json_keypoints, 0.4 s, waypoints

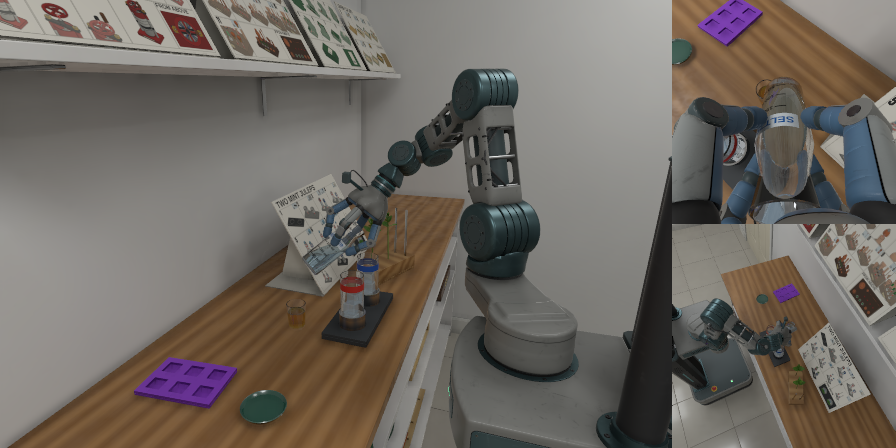R 481 -250 197, 53 39 -75, 7 -91 -42, 52, tips 0 -36 157, 36 0 157, 0 35 157, -34 0 157. Base. Camera 148 696 564, 32 -90 -31, -94 -33 -2
{"arm": {"points": [417.5, -296.9, 287.1, 478.5, -217.5, 211.7, 483.4, -282.8, 181.5], "thumb": [0.0, -36.3, 156.5], "index": [36.4, 0.0, 157.3], "middle": [0.0, 34.8, 156.9], "ring": [-33.7, 0.0, 156.7]}, "base": [0.0, 0.0, 0.000]}

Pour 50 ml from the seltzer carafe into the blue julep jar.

{"arm": {"points": [406.0, -304.5, 260.5, 475.1, -233.6, 186.8, 473.5, -284.2, 159.2], "thumb": [0.0, -10.6, 145.2], "index": [-3.6, 1.0, 135.3], "middle": [1.0, -3.2, 136.9], "ring": [3.3, 1.0, 137.7]}}
